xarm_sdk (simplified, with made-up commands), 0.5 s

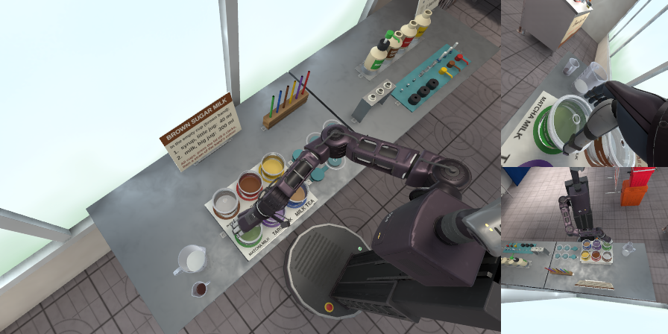R 455 196 176, 0 0 -100, 43 90 0, 81, tips 12 -8 104, 18 87 105, 3 86 105, -10 83 102, -24 87 86. Base. Camera 362 353 1186, 20 -32 -93, -82 -57 2
arm.set_servo_cartesian([454.8, 195.8, 175.8, -180.0, 0.3, 154.3])
arm.set_gripper_position(850)
arm.move_thumb(11.8, -8.2, 103.9)
arm.move_index(17.7, 86.8, 104.8)
arm.move_middle(3.3, 85.5, 105.3)
arm.move_ring(-10.4, 83.2, 102.0)
arm.move_little(-24.0, 86.5, 86.5)
base.move(0.0, 0.0, 0.0)

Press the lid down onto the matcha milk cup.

arm.set_servo_cartesian([454.5, 195.8, 169.9, -180.0, 0.3, 154.3])
arm.set_gripper_position(652)
arm.move_thumb(12.6, 9.2, 106.2)
arm.move_index(17.7, 77.2, 106.4)
arm.move_middle(3.3, 78.9, 105.4)
arm.move_ring(-10.7, 82.1, 102.3)
arm.move_little(-23.0, 82.3, 88.6)
base.move(0.0, -0.1, 0.0)
